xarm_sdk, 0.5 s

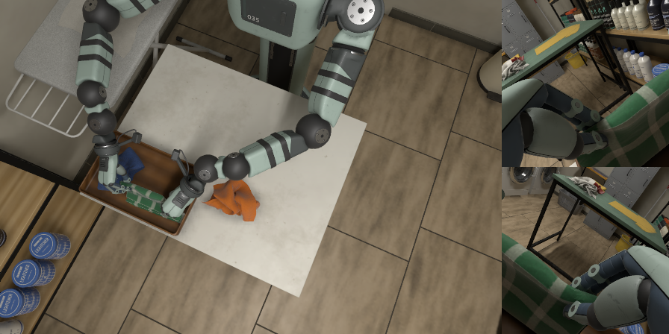R 656 -202 100, 16 38 -91, 98 8 20, 2, tips 11 29 105, 21 43 105, 6 44 106, -8 36 48. L 658 -71 102, 16 -40 -90, -97 9 -21, 0, tips 13 -31 106, 23 -43 106, 8 -44 107, -8 -36 47. Base. Camera 696 213 1065, -24 -11 -96, -41 91 -1
right.set_servo_cartesian([656.0, -202.4, 100.3, 167.6, -21.2, 99.3])
right.set_gripper_position(17)
right.move_thumb(10.7, 29.0, 105.4)
right.move_index(21.2, 42.5, 105.5)
right.move_middle(5.6, 43.9, 105.7)
right.move_ring(-8.3, 36.2, 47.6)
left.set_servo_cartesian([657.8, -71.5, 102.0, -167.0, -21.9, -100.1])
left.set_gripper_position(0)
left.move_thumb(13.1, -30.8, 105.8)
left.move_index(23.2, -42.6, 105.7)
left.move_middle(7.7, -44.1, 106.9)
left.move_ring(-8.3, -35.8, 46.9)
base.move(0.0, 0.0, 0.0)

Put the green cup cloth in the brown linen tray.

right.set_servo_cartesian([638.6, -202.2, 85.5, 160.9, -20.8, 101.7])
right.set_gripper_position(0)
right.move_thumb(13.4, 42.9, 101.4)
right.move_index(18.6, 35.8, 102.8)
right.move_middle(5.0, 39.1, 103.4)
right.move_ring(-8.3, 35.8, 47.4)
left.set_servo_cartesian([639.5, -69.8, 87.0, -160.4, -21.1, -102.5])
left.move_thumb(14.6, -53.2, 97.0)
left.move_index(17.2, -31.3, 100.8)
left.move_middle(4.7, -32.6, 100.7)
left.move_ring(-8.3, -35.5, 47.5)
